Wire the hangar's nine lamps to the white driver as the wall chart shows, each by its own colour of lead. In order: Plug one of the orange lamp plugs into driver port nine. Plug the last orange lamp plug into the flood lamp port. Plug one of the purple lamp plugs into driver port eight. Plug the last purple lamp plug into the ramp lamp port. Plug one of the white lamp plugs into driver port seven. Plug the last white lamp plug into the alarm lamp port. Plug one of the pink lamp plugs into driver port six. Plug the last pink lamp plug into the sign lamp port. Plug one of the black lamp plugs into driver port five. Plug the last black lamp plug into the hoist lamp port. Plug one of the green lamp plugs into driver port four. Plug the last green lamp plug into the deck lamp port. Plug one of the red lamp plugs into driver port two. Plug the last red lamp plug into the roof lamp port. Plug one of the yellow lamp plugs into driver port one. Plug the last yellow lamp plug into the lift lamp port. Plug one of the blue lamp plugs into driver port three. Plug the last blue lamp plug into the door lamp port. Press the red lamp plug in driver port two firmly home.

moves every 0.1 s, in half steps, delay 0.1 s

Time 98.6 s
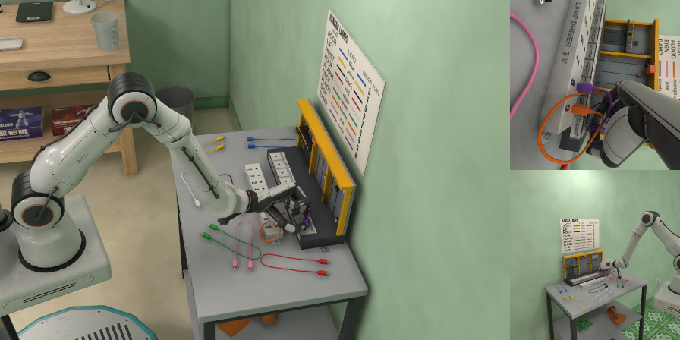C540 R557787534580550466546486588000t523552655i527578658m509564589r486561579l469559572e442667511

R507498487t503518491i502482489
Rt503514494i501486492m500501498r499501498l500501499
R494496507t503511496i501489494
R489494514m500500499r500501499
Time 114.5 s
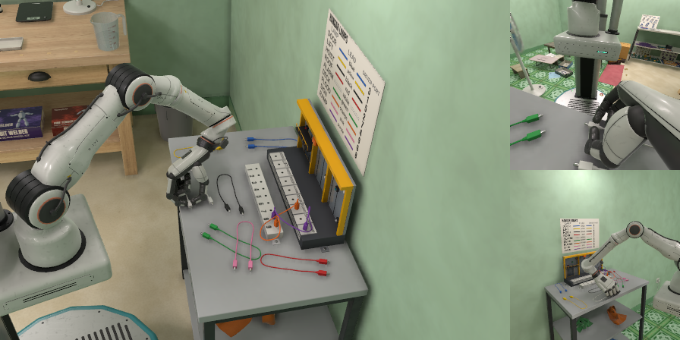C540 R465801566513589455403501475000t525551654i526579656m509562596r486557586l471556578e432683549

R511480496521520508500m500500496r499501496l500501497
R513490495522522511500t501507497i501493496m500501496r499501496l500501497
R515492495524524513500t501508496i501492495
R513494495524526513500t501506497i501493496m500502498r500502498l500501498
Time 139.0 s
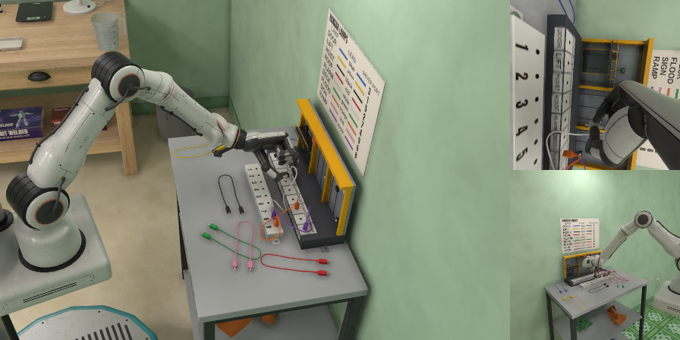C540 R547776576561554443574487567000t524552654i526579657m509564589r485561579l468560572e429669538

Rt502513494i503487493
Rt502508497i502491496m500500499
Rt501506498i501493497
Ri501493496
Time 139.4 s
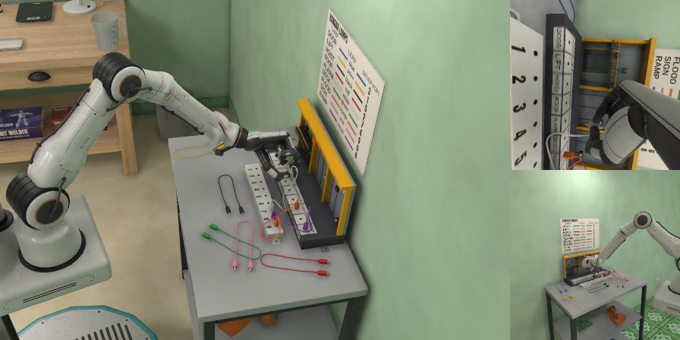C540 R547776576561555443574487567000t524552654i526579657m509564589r485561579l468560572e429669538

R501508496t501509496i501491495
R501522496500500502500i502490495m500500501
R500534498
R500534498500498502500
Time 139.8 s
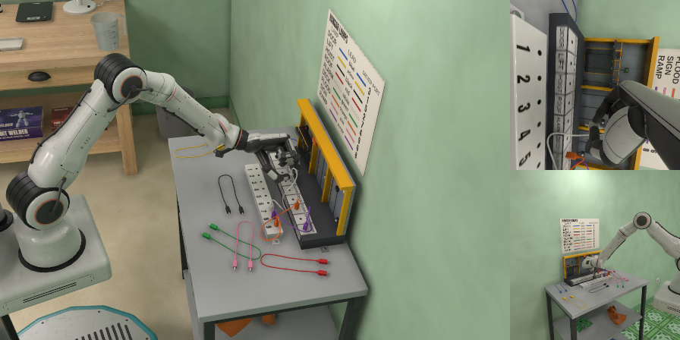C540 R547779576561555443574488566000t524552654i526579657m509564589r485561579l468560572e431671539

R500530498
R500522498t502510495i502489494
R498518498t502509496i502490495
R498512498
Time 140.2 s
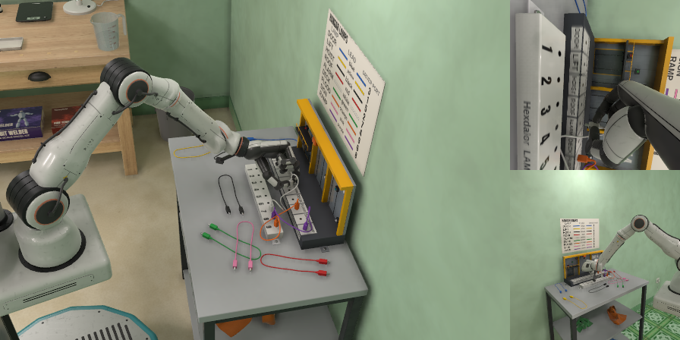C540 R547786576561555443573489567000t524552654i526579657m509564589r485561579l468560572e433674540

R498510498502500500500t501509496
R498508498502500498500
R499508496503500497500
R497510495505500497500t502511495i502489493
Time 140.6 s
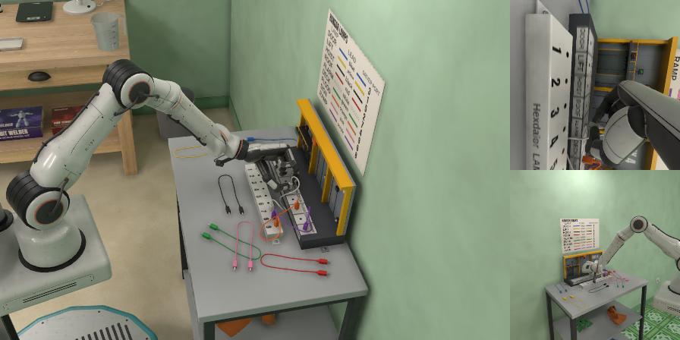C540 R547788576561555444573487567000t524552654i526579657m509564589r485561579l468560572e434676541

Rt502513494i502487492
R499506496t503515493i503485491
Rt504517492i504483490
Rt504519491i504481489
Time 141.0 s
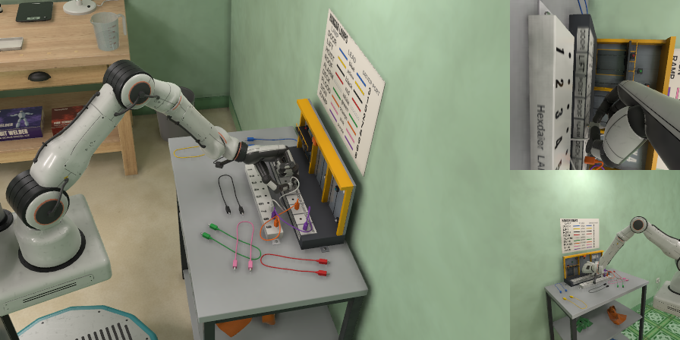C540 R547789576562556445573485567000t523552654i528580657m509564589r485561579l468560572e434676541

Ri500480488
hold
Rt506519491
hold
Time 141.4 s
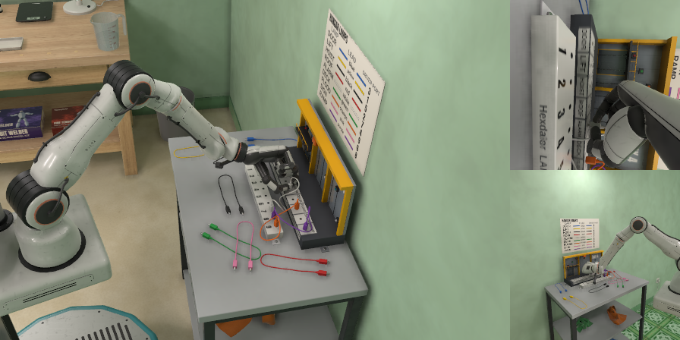C540 R547789576562556445573485567000t522553654i526580657m509564589r485561579l468560572e434676541

hold
R499502496498500502500
R499506494497500503500
R499508494500500502500
R497510493502500498500
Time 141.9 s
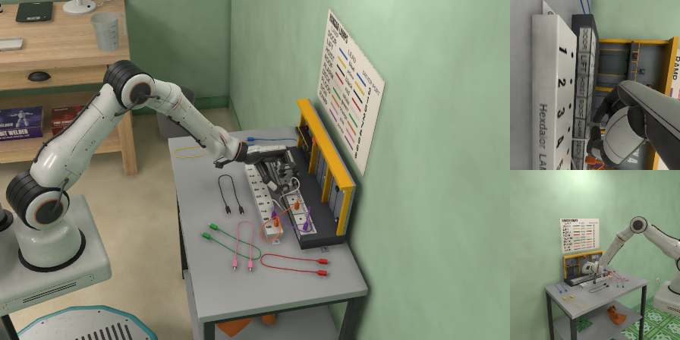C540 R547789576561556444573487567000t522553654i526580657m509564589r485561579l468560572e434676541

R497514493503500497500
R497516493
R497518493502502498500
R498518491502502498500
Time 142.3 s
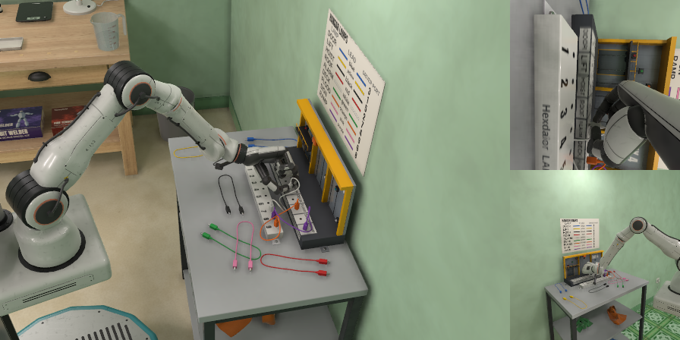C540 R547790576563555445573484567000t521553653i526580657m509564589r485561579l468560572e434676542

hold
R497510493498500502500
R499504494495500505500
R501500496492500509500
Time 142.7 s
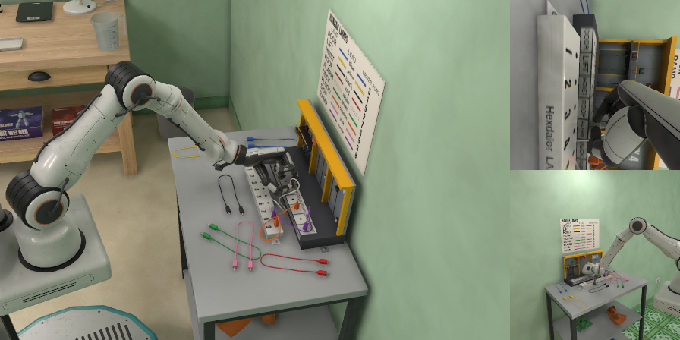C540 R547791576563555445573484567000t522553653i526580657m509564589r485561579l468560572e435677542

R501498496492500509500
R500494498494500507500
hold
hold
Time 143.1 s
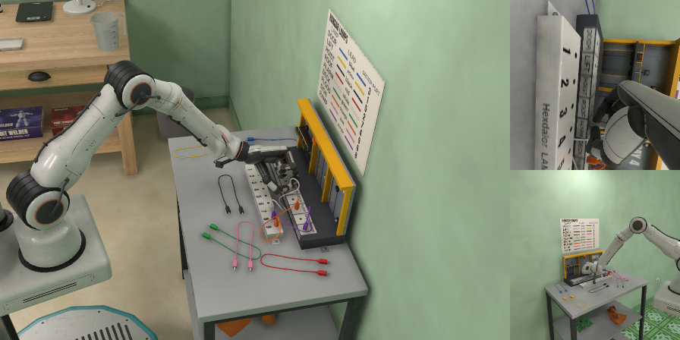C540 R547791576559556442574492567000t523553654i526580657m509564589r485561579l468560572e434676542

R501496496500500500500t506516492i504483489
Rt502507497i501492496
Rt499500500i500500501
Rt499499500i500501500
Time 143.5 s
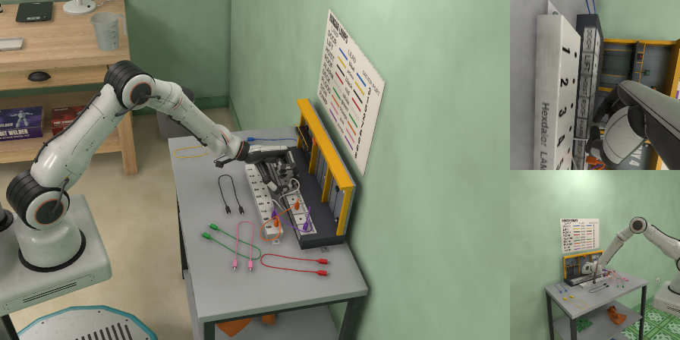C540 R547790576559556442573492567000t523552654i526580657m509564589r485561579l468560572e434676542

Rt500498500i500502500
Ri500502499
R498498498t500496500i499505499m500500501r500500501l500500501
Rt501492500i499509499m500499507r500499502l500499502
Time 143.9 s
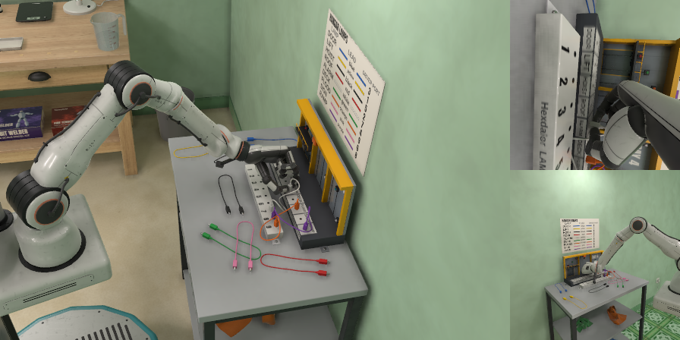C540 R547790576559556442574492567003t523549654i525584657m509564589r485561579l468560572e434676542

Rt501494501i499507500m500497510r500497509l501497507
Ri500503500m500498511r500498506l502497509
Rt501500500m500500508r501496506l501499504
Ri500499500m500500503r501498505l500500502
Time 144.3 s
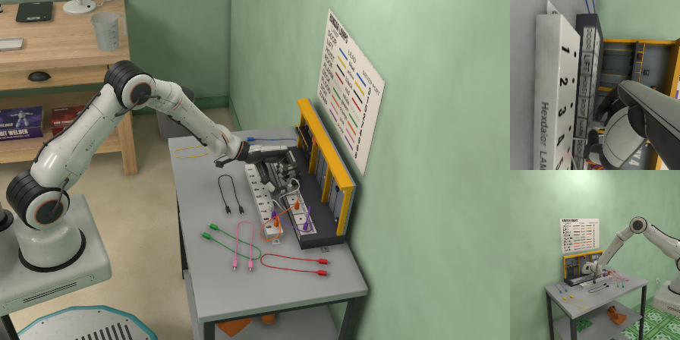C540 R547790576559556442574492567011t524543655i525590657m509561602r486558587l469557580e434676542

R498498500m500500503l500500502
R485488511500498500500
R468474526500494498500r499501502l501500502
R450466543500490498500r499501502l501500502
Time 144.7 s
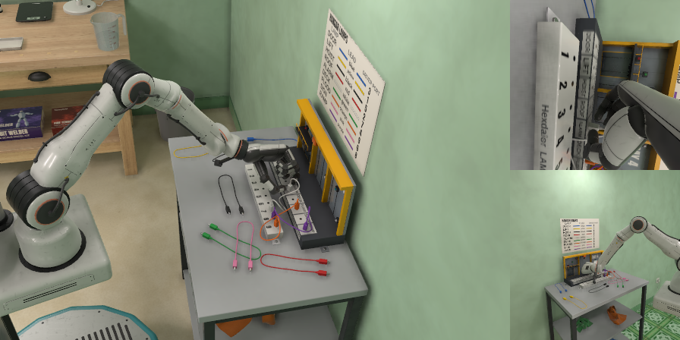C540 R544788579561556444572491569010t525544654i525590657m509561605r486557592l469557582e432674542

R440470551500486500500
R441478539495480497500r500500501l500499501
R445490511491476492500l500499501
R448498487490472488500
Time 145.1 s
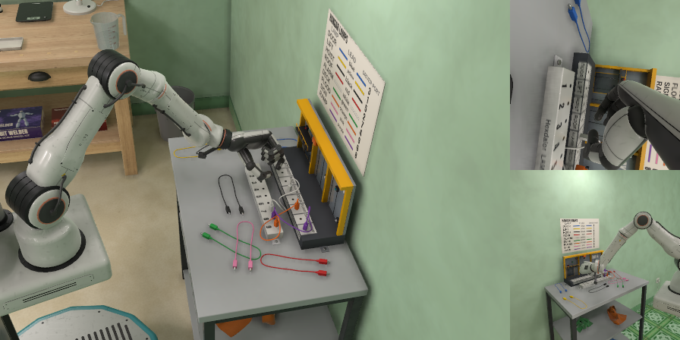C540 R533783588569553450563491577010t525544654i525590657m509561605r486557593l469556584e425669542

R454502474492468488500
R456506468494466491500
R456506466497468493500
R454506466503468497500
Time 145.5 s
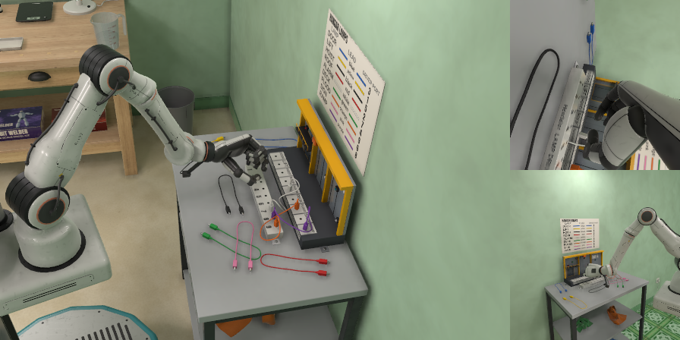C540 R523783584583544466542491591010t525544654i525590657m509561605r486557594l469556584e422664538

R452504465506466499500
R454504466509466504500
R455506464513468507500
R455504464514470509500
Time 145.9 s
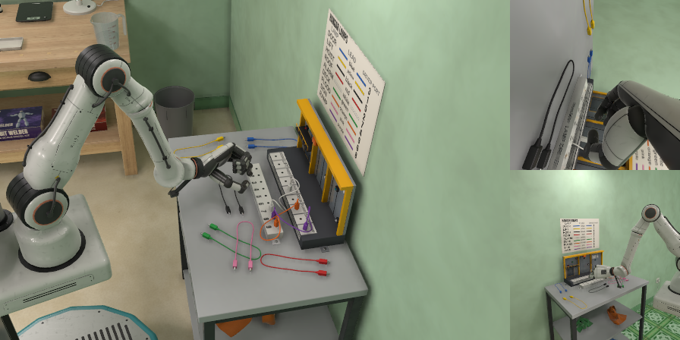C540 R512784578589546494514485598010t525544654i525590657m509561605r486557594l469556584e424658526

R456504464516472514500
R463504463519472516500
R469504461521474517500
R481504453521476519500
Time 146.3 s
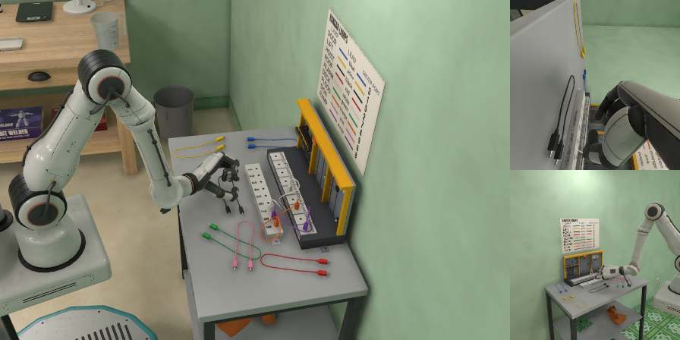C540 R503785573583553516498474597010t525544654i525590657m509561605r486557594l469556584e426657518

R494504450521478519500
R506506444521476519500
R512506441519474518500
R514504444515470515500
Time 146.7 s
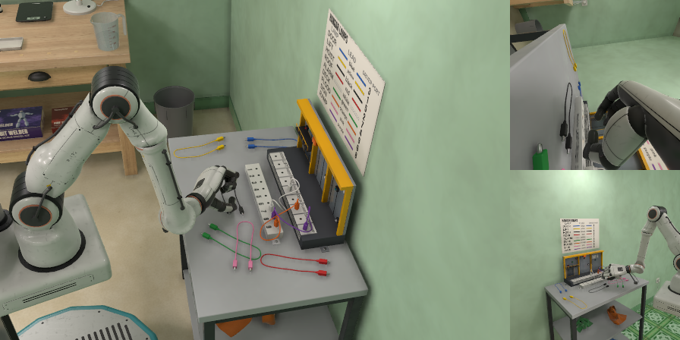C540 R502787562569559541483457589010t525544654i525590657m509561605r486557594l469556584e437661501

R516504444512468513500
R515504448506466511500
R512504453500466508500
R511502459497466505500
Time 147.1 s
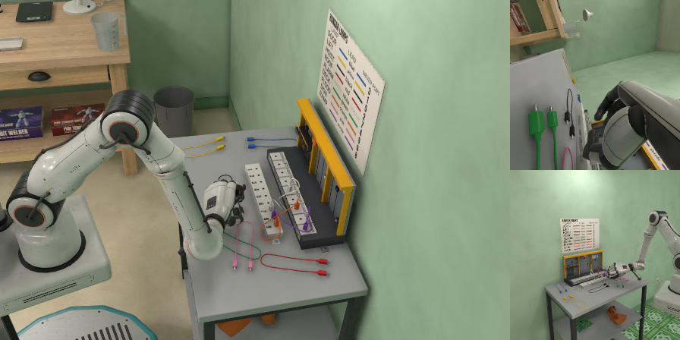C540 R504788552552561560465451580010t525544654i525590657m509561605r486557594l469556584e444667490

R509502465493466505500
R509502469489468502500
R508502471485468501500
R508502473484468501500
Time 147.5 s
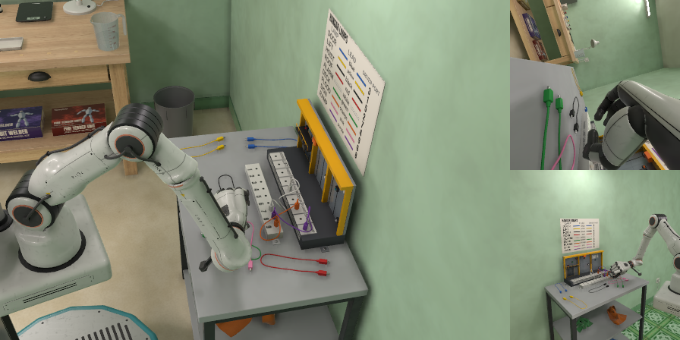C540 R504788546537565567449454573010t525544654i525590657m509561605r486557594l469556584e447671487

R507500475482468500500
R505500477480470500500
R505500478478470499500
R505500478478472499500
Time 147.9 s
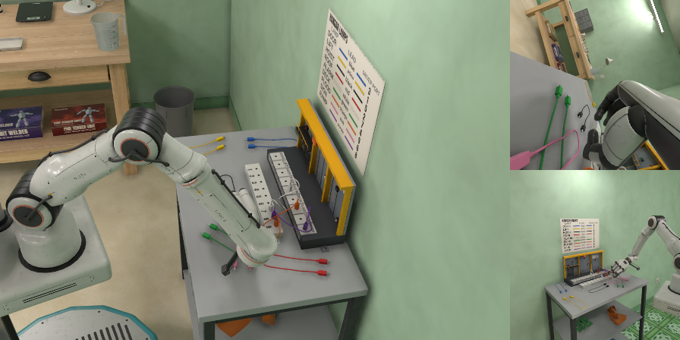C540 R505789540519575563430465563010t525544654i525590657m509561605r486557594l469556584e450674488

R506500481476474499500
R504500480474472499500
R504500482474474499500
R502500482474476499500
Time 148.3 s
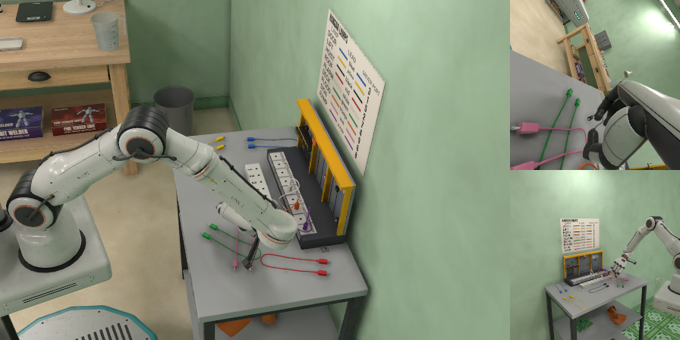C540 R506790536508586551418476552010t525544654i525590657m509561605r486557594l469556584e451675492

R501500484473476500500
R501500484473478500500
R499500484471478500500
R497498483469478500500
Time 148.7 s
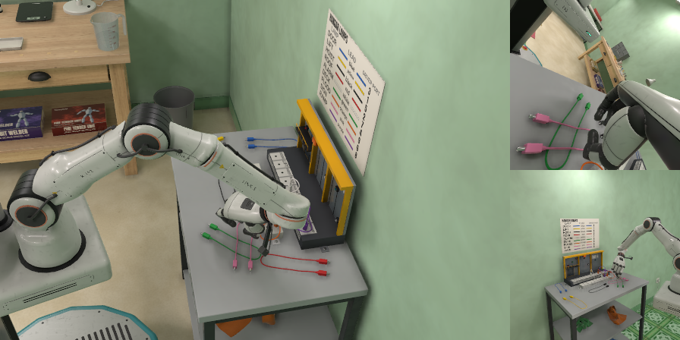C540 R506791531500594534410485541010t525544654i525590657m509561605r486557594l469556584e452676497

R497500483469478500500
R497500485471480500500
R495500485471480500500
R495502485469480500500
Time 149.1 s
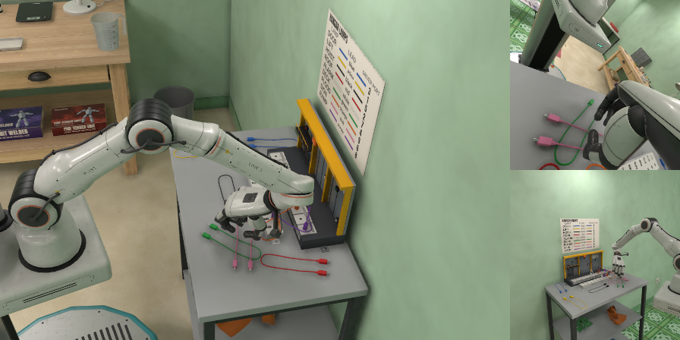C540 R505792526496599512404493528010t525544654i525590657m509561605r486557594l469556584e453677503

R495502485469480500500
R493500484469482500500
R493500484467482499500
R493500484469482500500
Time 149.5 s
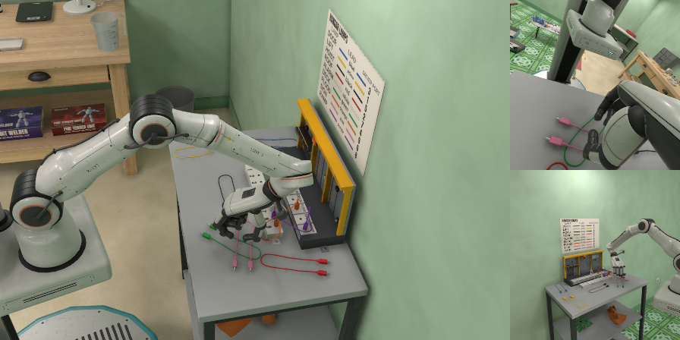C540 R504792521496599488401498515010t525544654i525590657m509561605r486557594l469556584e453679510

R493502484469482500500
R493502484470482498500
R493502486470482498500
R492500488474484499500
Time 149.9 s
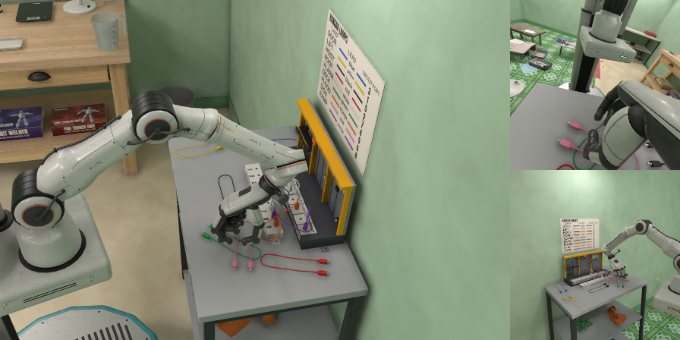C540 R504793517499595469400500504010t525544654i525590657m509561605r486557594l469556584e452680515

R494500489478486499500
R496500491482490500500
R495502493486492499500
R497500495490494500500
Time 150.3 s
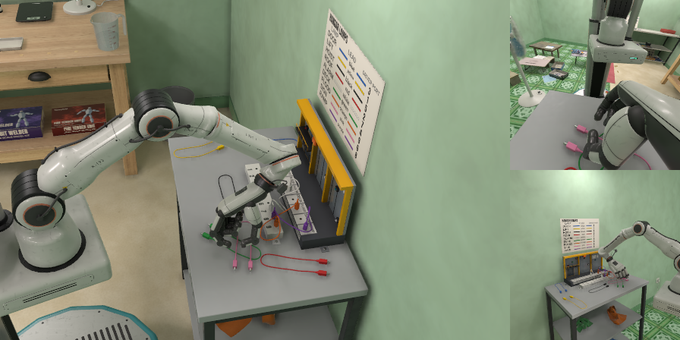C540 R503793514503588453400500493010t525544654i525590657m509561605r486557594l469556584e452683520

hold
hold
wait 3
R496500499
hold
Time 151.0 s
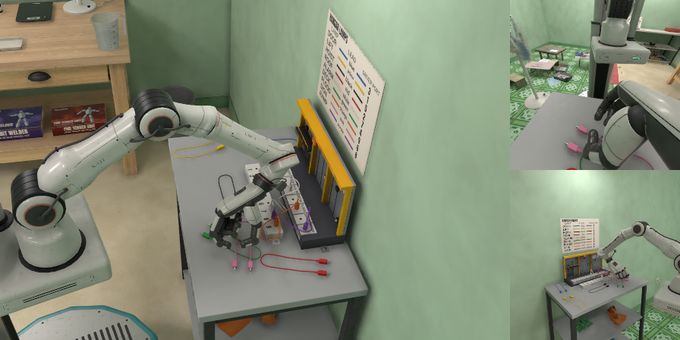C540 R503793514504587451400500492010t525544654i525590657m509561605r486557594l469556584e452683521

hold
hold
R497508483500508500500
R495520466500514500500
R496528462502516500500
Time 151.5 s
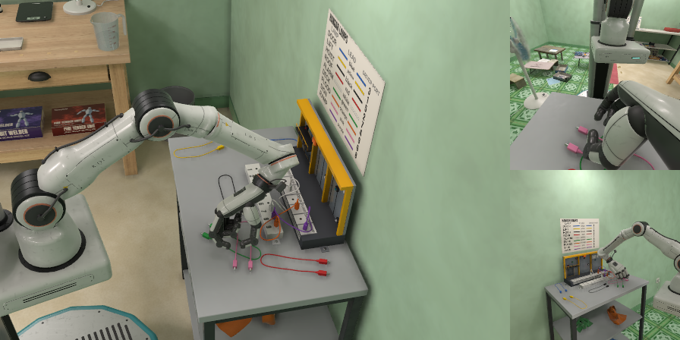C540 R502794511502587451400500496010t525544654i525590657m509561605r486557594l469556584e453684519

R496530471502514498500
R498528481500508498500
R496522491500502500500
R490512498
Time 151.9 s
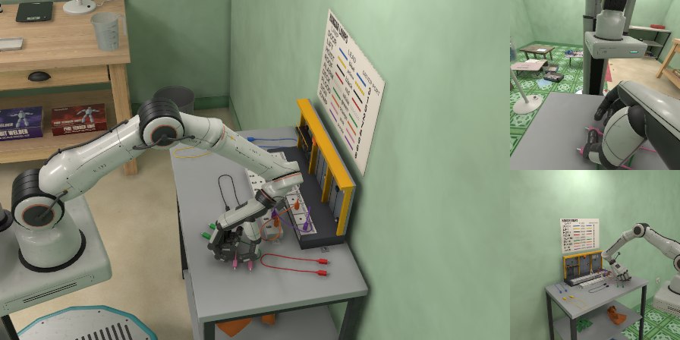C540 R502800506498587452400500504010t525544654i525590657m509561605r486557594l469556584e456686516

R482504498
R479498502
R477498501
R479498502
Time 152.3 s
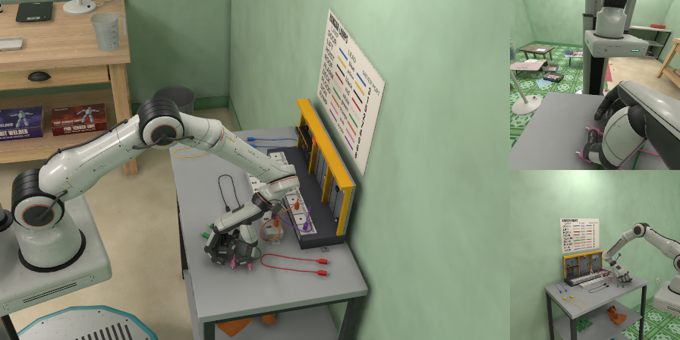C540 R499802506498587451400500504010t525544654i525590657m509561605r486557594l469556584e455685517

R481498502
R487504503
R495508503
R500508502
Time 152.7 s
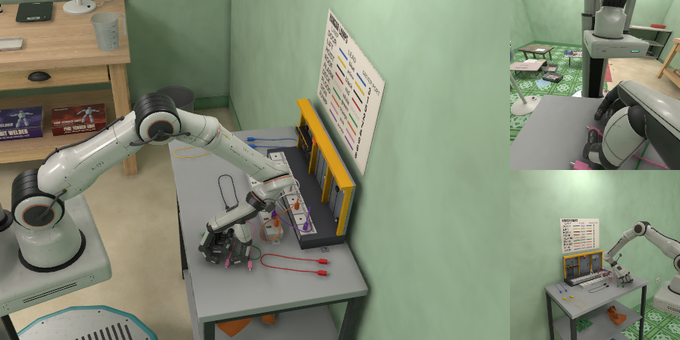C540 R495803507498587451400500504010t525544654i525590657m509561605r486557594l469556584e454684517

R500506502
hold
R498502500
hold
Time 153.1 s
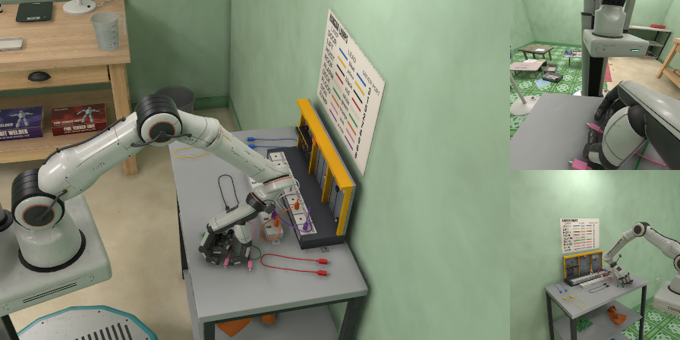C540 R495804507498587451400500504010t525544654i525589656m509561605r486557594l469556584e454684517

hold
Rt499500501
R500502500500508500500t499504501i500496501
R503502503500524500500
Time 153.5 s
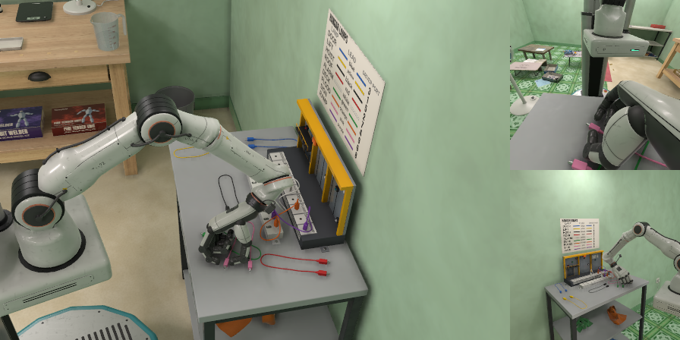C540 R495804507498587452400500505010t525544654i525589656m509561605r486557594l469556584e454684517

R505502503500532500500t500504500i501495500
R504502501500528500500t500503500i501495500
R500502498500518500500t500502500i501495500
Rt499502500i500495500
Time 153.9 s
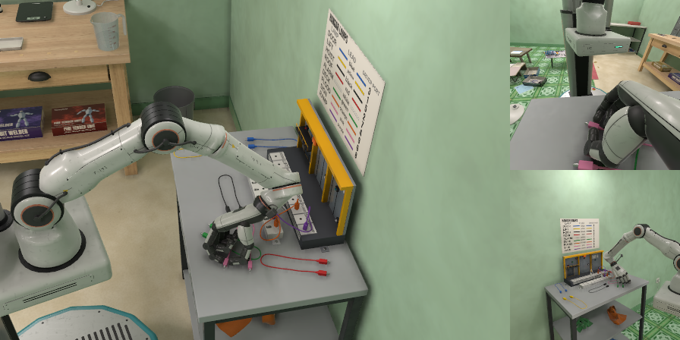C540 R496804508488587453403500525001t525549654i526582657m509561605r486557594l469556584e457688514

Rt499503500i500495500
Rt500501499i500498498
Rt500507497i501493496m500501497r500501497l501500497
Rt501512494i502488493m500500495r500500496l501501496
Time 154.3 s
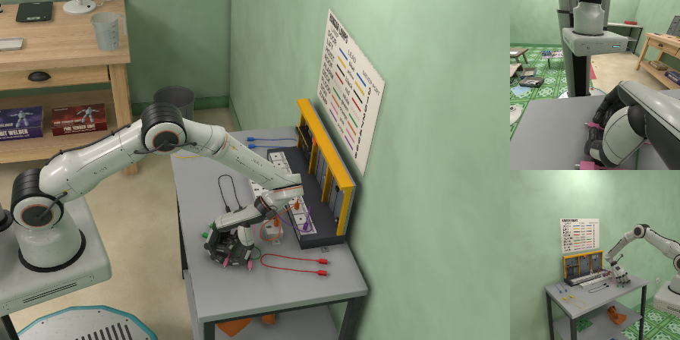C540 R496804508488587453403500526000t525550654i526580656m509561605r486557594l469556584e457688514

Rt501513494i502488493r500500496
Rt502514494i503487493m500500495r500500496l501501496
Rm500500496r500500496
R498488500502502498500t501514494m500500496r500501496l501501497
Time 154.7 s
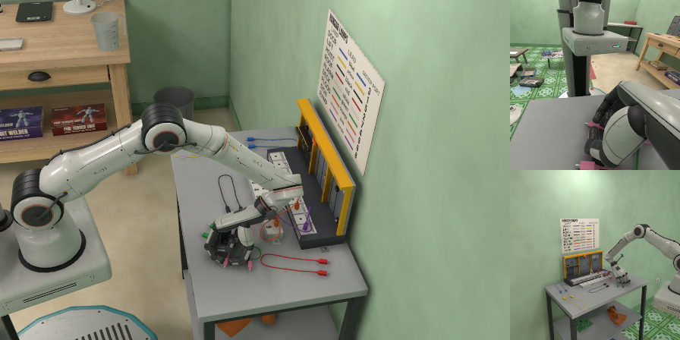C540 R496804508488587453403500526000t525551653i527579656m509562597r486557587l470557578e457688514

R498464502507504495500t501512495i501488494m500500496r500501496l500501497
R502456502513508495500t501509496i500490495m500500496r500501496l500501497
R503470505519514496500t501505498i500494497m500500496r500501496l500501497
R505486507525518499500t501507497i501492496m500501496r499501497l500501497
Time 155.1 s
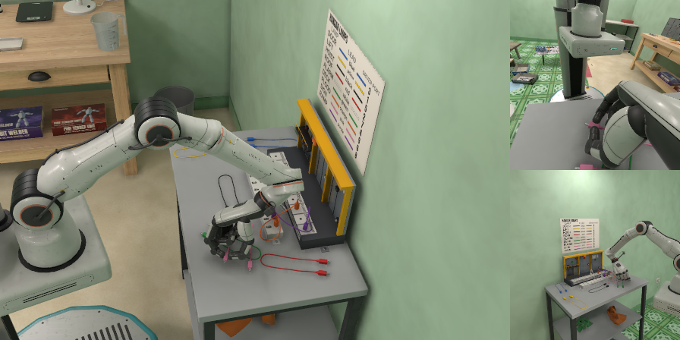C540 R496798509489591460405501530000t524551654i526579656m509562593r486558583l470558575e454682511

R505494507529520500500t502508497i502491496r499501497
R507494508529520498500t502510496i502490495m500502498r499502498
R505494507529520496500t502511495i502488494
R505494507529520496500t502510496i502490495r500502499
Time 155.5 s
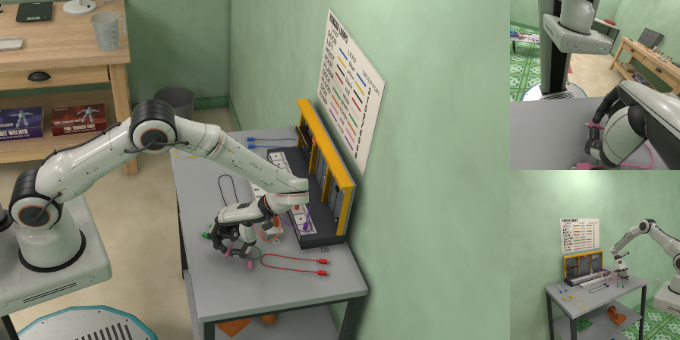C540 R498796513486598485411494545000t525551654i526579656m509564589r485560580l469559572e453679502

R507494508529520496500t502512495i502489494
R504494509529520498500t502513494i503487493
R504494509529522498500t501509496i501491495
R504494509528522496500t502510496i502490495
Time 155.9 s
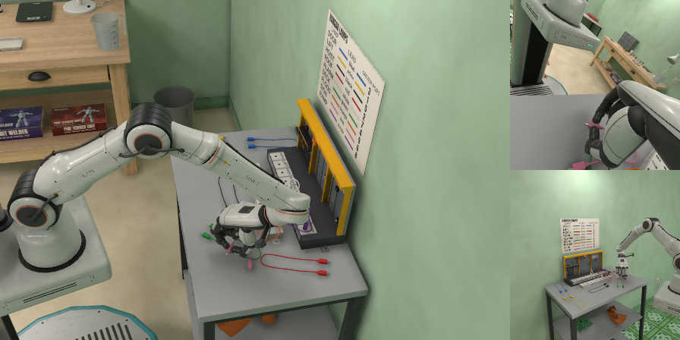C540 R499795516487599505417487555000t525551654i527579657m509564589r486561579l469559572e453677497

R504494509528522496500t502511495i502489494
R504494509528524496500t502513494i502487493
R507494508528524496500t502511495i501489494
R504492509526524495500
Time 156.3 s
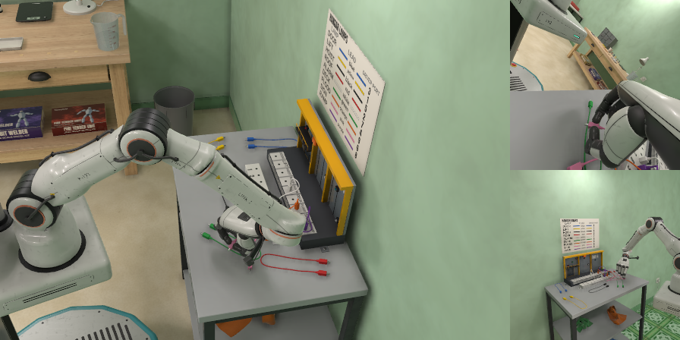C540 R501794519495595530429476566000t525551654i526579657m509564589r486561579l469559572e451675488

R504494509526524495500
R504494509526524495500t502513494i502487493
R504496511526526495500t502514494i503487492
R504494511524528495500t502512495i502488494
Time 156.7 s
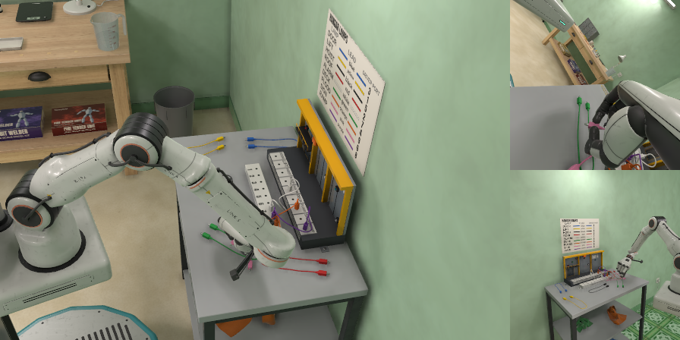C540 R503793523505588547441465573000t524551654i526579657m509564589r486561579l469559572e450674483

R504494511524528495500t502513494i502487493
R504494511522528494500i503487492
R504494511520528494500
R503494513520528494500t502512494i502488493
